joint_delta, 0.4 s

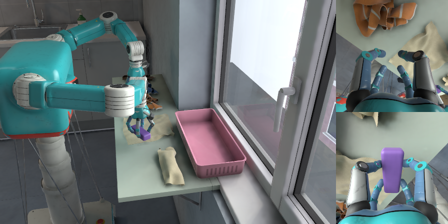R joints 86 48 -85 110 89 -77 -84, 413 -143 74, -1 -1 -100, -96 28 1, 53, tips 0 -33 123, 35 0 123, 0 33 123, -34 0 123. L joints 99 54 -92 109 -78 74 72, 428 161 138, -2 0 -100, 100 -1 -2, 40, tips 0 27 123, 27 0 123, 0 -27 124, -27 0 123. Torso joints 383. Base. Camera 335 -1285 768, 15 87 -47, 98 -18 -1

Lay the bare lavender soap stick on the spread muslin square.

R535394503406521491672485t500517494i476500491m500476492r524500492 L501501501500501501500501t500500500i500500500m500500500r501500500 B500500500
